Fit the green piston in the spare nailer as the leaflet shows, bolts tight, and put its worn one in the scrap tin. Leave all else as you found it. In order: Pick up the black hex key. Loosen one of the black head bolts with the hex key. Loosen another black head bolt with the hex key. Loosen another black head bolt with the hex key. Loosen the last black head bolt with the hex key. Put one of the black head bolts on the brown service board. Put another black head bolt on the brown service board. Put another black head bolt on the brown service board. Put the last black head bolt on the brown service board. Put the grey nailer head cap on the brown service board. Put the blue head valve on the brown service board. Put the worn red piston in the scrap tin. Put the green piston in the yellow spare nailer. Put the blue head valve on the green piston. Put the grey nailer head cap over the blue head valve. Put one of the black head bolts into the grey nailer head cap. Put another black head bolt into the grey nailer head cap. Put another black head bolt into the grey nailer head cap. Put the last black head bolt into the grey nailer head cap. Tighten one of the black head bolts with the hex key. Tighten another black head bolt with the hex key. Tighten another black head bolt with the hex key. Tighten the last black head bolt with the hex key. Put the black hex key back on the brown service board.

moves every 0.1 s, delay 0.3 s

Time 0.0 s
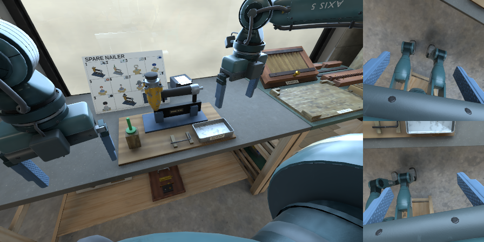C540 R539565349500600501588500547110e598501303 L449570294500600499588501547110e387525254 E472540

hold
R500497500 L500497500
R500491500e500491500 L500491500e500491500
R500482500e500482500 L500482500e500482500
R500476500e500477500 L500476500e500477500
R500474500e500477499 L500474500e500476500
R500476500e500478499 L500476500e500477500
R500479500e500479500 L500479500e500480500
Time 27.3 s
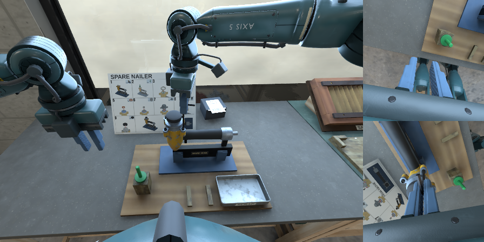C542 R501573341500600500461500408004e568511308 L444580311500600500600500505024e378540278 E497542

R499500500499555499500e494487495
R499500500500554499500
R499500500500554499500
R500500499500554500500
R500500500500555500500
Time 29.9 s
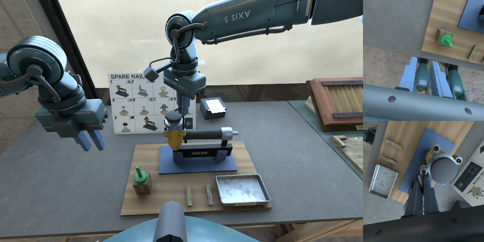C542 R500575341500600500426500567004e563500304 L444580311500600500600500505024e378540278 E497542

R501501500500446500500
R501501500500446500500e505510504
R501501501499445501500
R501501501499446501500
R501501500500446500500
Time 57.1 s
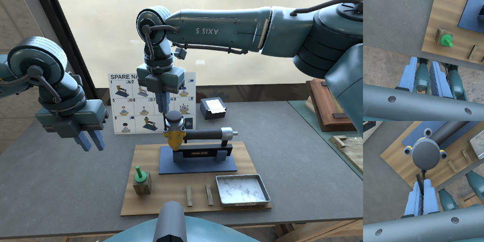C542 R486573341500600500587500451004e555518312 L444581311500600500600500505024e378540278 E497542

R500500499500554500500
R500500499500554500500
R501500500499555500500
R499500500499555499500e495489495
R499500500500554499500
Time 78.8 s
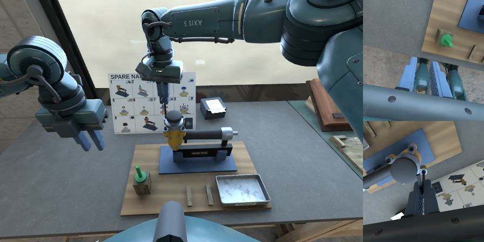C542 R485575355500600500400500508004e544511309 L444581311500600500600500505024e378540278 E497542

R500501500501446500500
R501501500501446501500
R501501501500446501500e503504502
R501501502499446501500
R500501501500445500500
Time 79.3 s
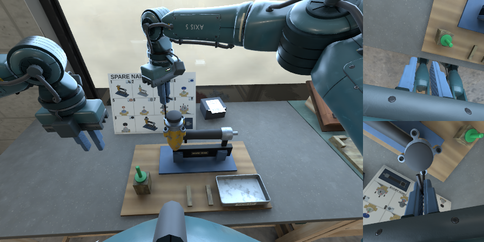C542 R486575355501600501440501420004e546516311 L444581311500600500600500505024e378540278 E497542

R500501501501445500500
R499501500501446500500
R499501501500446500500
R499501501500446500500
R500501501500446501500
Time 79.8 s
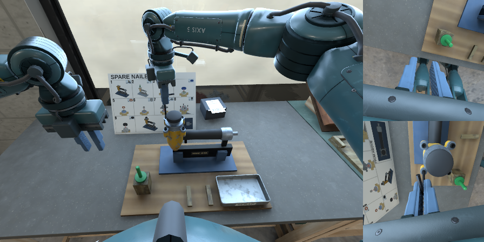C542 R486575355500600501545500411004e547519312 L444581311500600500600500505024e378540278 E497542

R500501501500446501500e500503501
R499501501500446500500
R499501501500446500500
R499501501500449500500
R500497500501468501500
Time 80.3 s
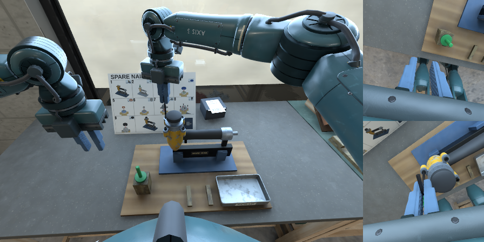C542 R485575356500600500600500491004e547522313 L444580311500600500600500505024e378540278 E497542

R500493500501492500500
R501493501500521500500
R500497500500543500500
R501500500500553500500
R500500500500554499500e499492497
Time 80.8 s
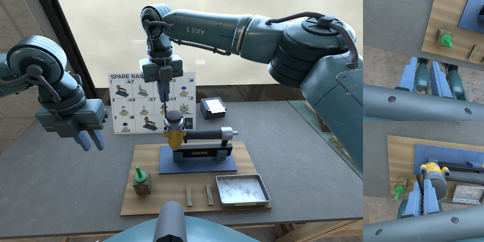C542 R485573356500600500597500526004e547522313 L444580311500600500600500505024e378540278 E497542

R500500500499555499500
R500500499500554500500
R501500499500554500500
R502499499500555500500
R501500499500555500500
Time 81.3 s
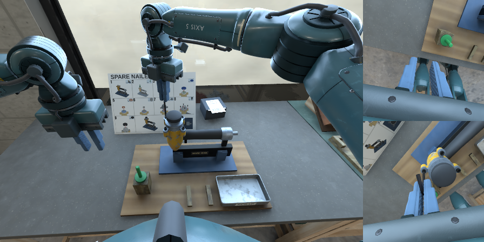C542 R486573356500600500580500440004e547519312 L444581311500600500600500505024e378540278 E497542

R499501499500555499500
R499500500499554499500
R500500499500554500500e498492498
R500500499500555500500
R501500499500554500500
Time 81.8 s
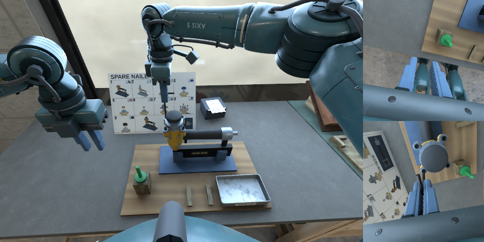C542 R486573355500600500491500400004e547517311 L444581311500600500600500505024e378540278 E497542

R499500500500554499500
R499500500500555499500
R499500499500555500500
R500500499500554500500e495491497
R500499501499554500500
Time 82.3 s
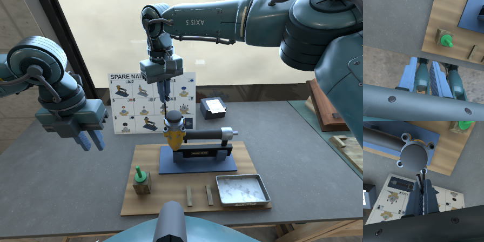C542 R486573355500600500411500455004e546514310 L444581311500600500600500505024e378540278 E497542

R499500501499555499500
R498500500500555499500
R499500500500554499500
R500500500500554500500
R500500501500555500500
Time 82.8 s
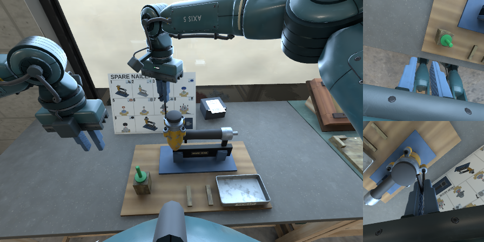C542 R485573355500600500415500553004e544510308 L444581311500600500600500505024e378540278 E497542

R499500501500555499500e492492494
R500500501499550499500
R500501500500532500500
R501503500
R501504500500502500500
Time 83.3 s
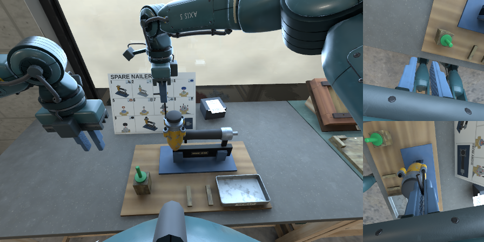C542 R485573355500600500499500600004e540506306 L444581311500600500600500505024e378540278 E497542

R500505500
R500504500
R500502500
hold
hold
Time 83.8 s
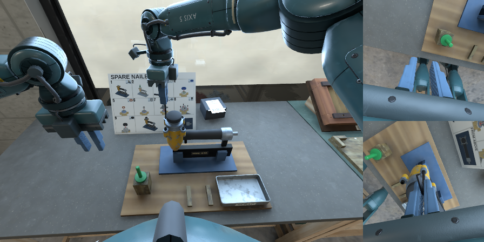C542 R485575355500600500519500598004e540506305 L444581311500600500600500505024e378540278 E497542

R500502500500477500500
R500501500500454500500
R501501500500445501500
R501501500500445501500
R501501500500445501500
R500501500500445500500
R500501499501445500500e503504502
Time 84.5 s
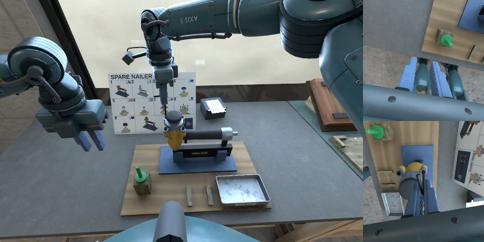C542 R485575355500600500467500594004e542508307 L444581311500600500600500505024e378540278 E497542

R501501499501445501500
R501501500500445501500
R501501501499445501500
R500501500500446500500
R501501501500446501500
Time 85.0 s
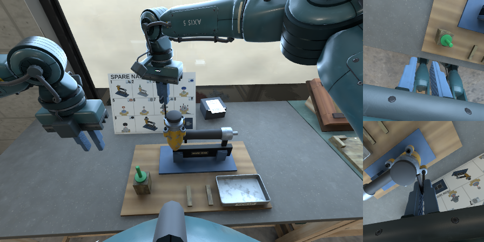C542 R486575355500600501401500511004e545512309 L444581311500600500600500505024e378540278 E497542

R501501501500445501500
R501501501500446501500e502504502
R500501501500445500500
R500501501500445500500
R500501501500446501500
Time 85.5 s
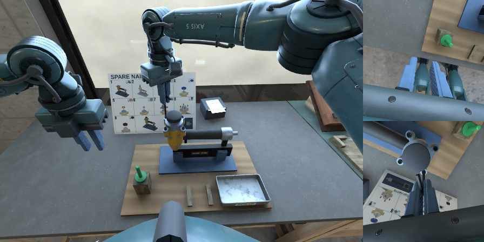C542 R486575355500600500431500428004e546516311 L444581311500600500600500505024e378540278 E497542

R500501501500446501500
R500501501500446501500
R499501501500445500500
R499501501500445500500
R500501501500446501500
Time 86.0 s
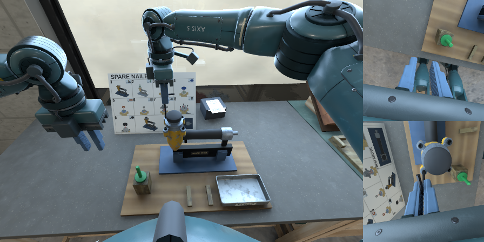C542 R486574355500600500534500406004e547519312 L444580311500600500600500505024e378540278 E497542

R500501501500445501500e502502500
R500501500501445501500
R499501500501445500500
R499500501500449500500
R500497500500468500500
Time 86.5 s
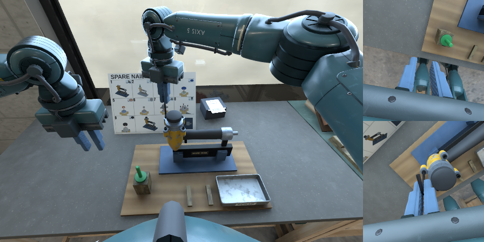C542 R486575356500600500598500480004e547522313 L444580311500600500600500505024e378540278 E497542

R500493501500492500500
R501493501500521500500
R500497500500543500500
R500500500500553499500
R500500499500554499500
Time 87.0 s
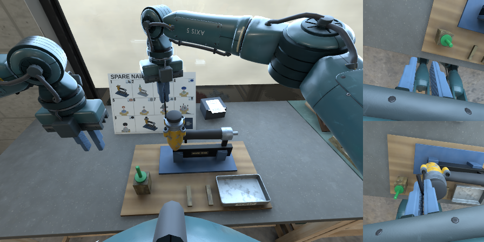C542 R486573356500600500593500537004e547522313 L444581311500600500600500505024e378540278 E497542

R501500499500554500500e502492498
R501500499500554500500
R501500499500555500500
R500500499500555499500
R500500500500555499500
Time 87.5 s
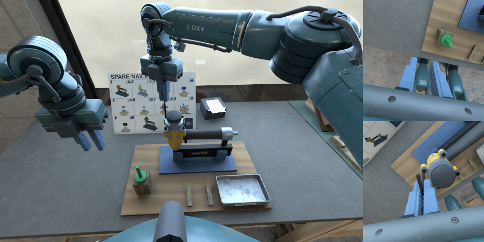C542 R486573356500600500580500440004e547519312 L444581311500600500600500505024e378540278 E497542

R500500499500554500500
R500500499500554500500
R500500499500554500500
R499500499500555500500e497492497
R499500500499555499500
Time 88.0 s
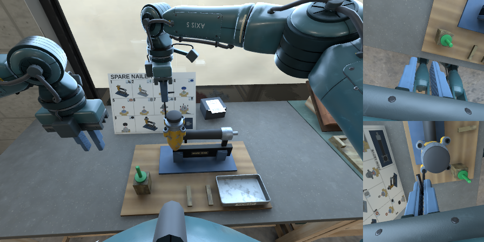C542 R486573355500600500501500400004e547517311 L444581311500600500600500505024e378540278 E497542

R500499500499555499500
R501500500500555500500
R500500500500554500500
R499500500500554499500
R498500499500555499500e494490495
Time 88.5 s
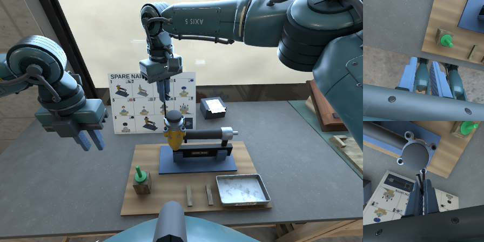C542 R486572355500600500411500455004e546513310 L444580311500600500600500505024e378540278 E497542

R498500499500554499500
R499500500500554499500
R500500501500555500500
R500500501500555500500
R501500501499555500500
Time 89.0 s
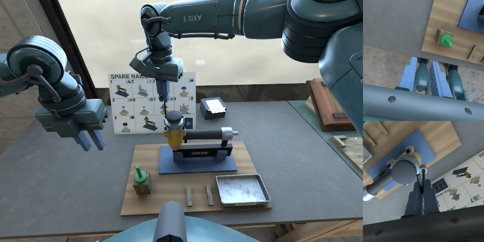C542 R485573355500600500415500552004e543509308 L444581311500600500600500505024e378540278 E497542

R499500501499554499500
R499500501500550499500
R500501500500532499500
R501503500500512500500
R500504500
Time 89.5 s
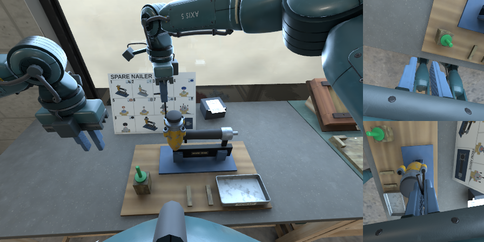C542 R485573355500600500499500600004e540506305 L444581311500600500600500505024e378540278 E497542

R500506500
R500504500500500500500
hold
hold
R500502500500478500500
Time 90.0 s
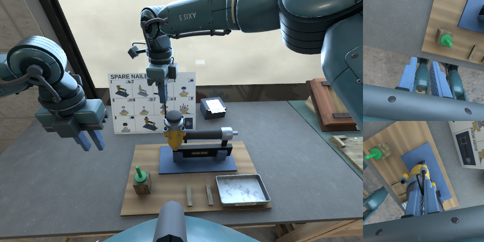C542 R485574355500600500518500598004e540506306 L444581311500600500600500505024e378540278 E497542

R501501500500455501500
R501501500500446501500e506504503
R501501500500445501500
R500501499501445500500
R500501499501445500500
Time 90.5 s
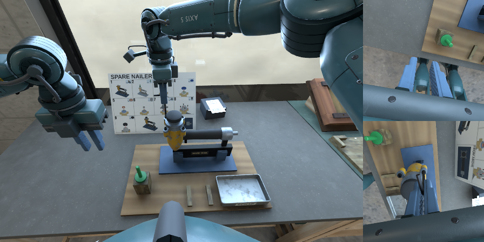C542 R485574355500600500467500594004e541508307 L444581311500600500600500505024e378540278 E497542

R501501500500445501500
R501501500500445501500
R501501500500445501500
R500501500500446500500
R500501501500446500500
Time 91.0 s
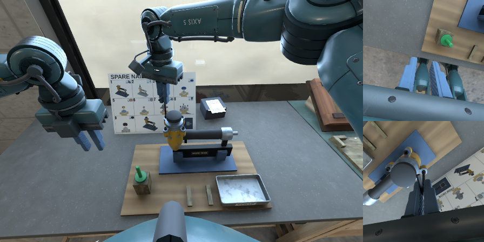C542 R485574355500600500402500521004e544511309 L444581311500600500600500505024e378540278 E497542

R501501501500446501500e503505502
R501501501500445501500
R501501501500446501500
R501501501500446501500
R500501501500446501500
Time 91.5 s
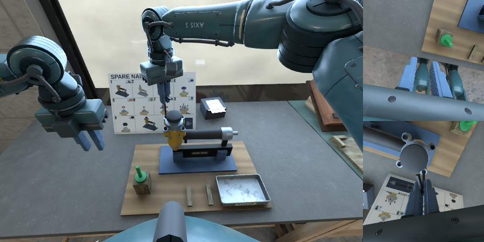C542 R486574355500600500423500436004e546514310 L444580311500600500600500505024e378540278 E497542

R500501500501445500500
R500501500501445500500
R500501501500446501500
R499501502499446500500e499504500
R499501501500446500500
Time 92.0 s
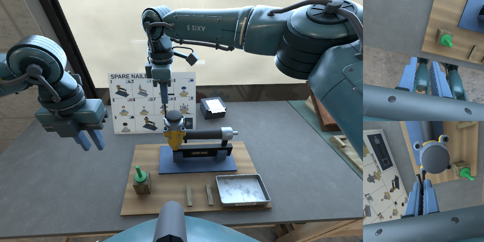C542 R486574355500600501524501403004e548518312 L444580311500600500600500505024e378540278 E497542

R499501501500446500500
R500501500500446501500
R500500500500449501500
R499497500500467500500
R499494501
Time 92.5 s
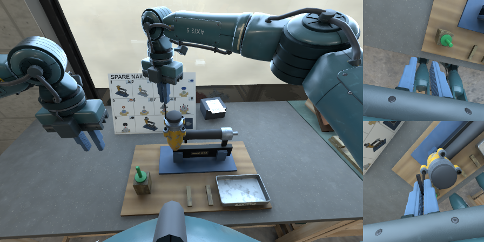C542 R486574356500600500595500468004e547521313 L444581311500600500600500505024e378540278 E497542

R499492500
R500492500500504500500
R501494501500523500500
R502496501500543500500
R503497502500553500500
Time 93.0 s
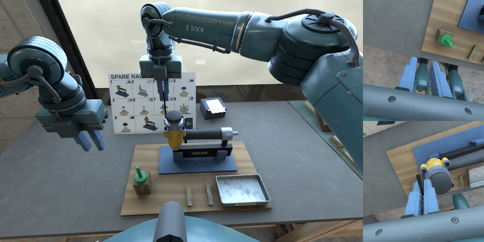C542 R486572356500600500600500495004e546521312 L444581311500600500600500505024e378540278 E497542

R505498503500555500500e501493499
R506499504500555499500e500492498
R507499505500555499500e502493498
R508499504500555500500e504494499
R509499504500555500500
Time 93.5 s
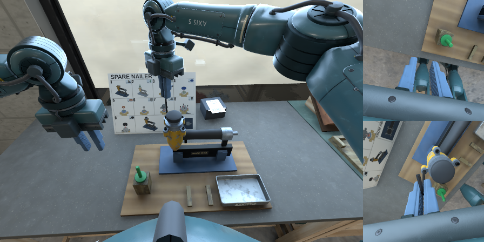C542 R487570357500600500564500423004e547519312 L444581311500600500600500505024e378540278 E497542

R511498503500554500500
R511498501500554500500
R511499500500555499500
R511498499499555499500
R510499498499555499500
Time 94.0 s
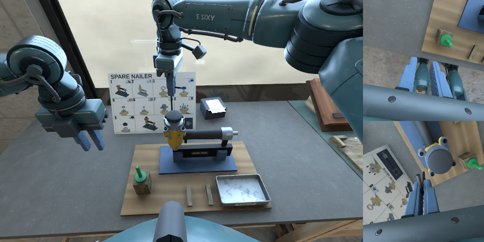C542 R493569359500600500459500409004e551514311 L444580311500600500600500505024e378540278 E497542

R509499496500555500500e508487495
R508499495500555499500
R507498495500555499500
R505499495500555499500
R504499496500554500500
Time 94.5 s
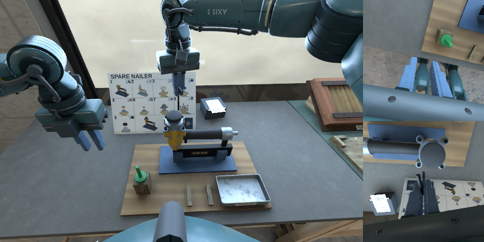C542 R498569357500600500401500488004e555509309 L444580311500600500600500505024e378540278 E497542

R503499498499549500500
R501499500499541500500
R499500500500529499500
R500500500500518499500
R501500499500509500500
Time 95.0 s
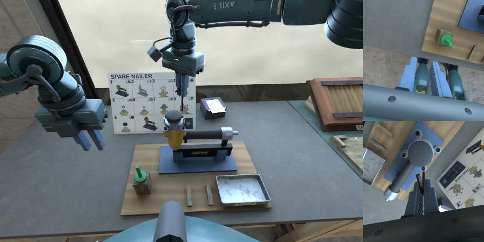C542 R500568356500600500426500567004e556505307 L444580311500600500600500505024e378540278 E497542

R500500500500504500500
hold
hold
hold
hold
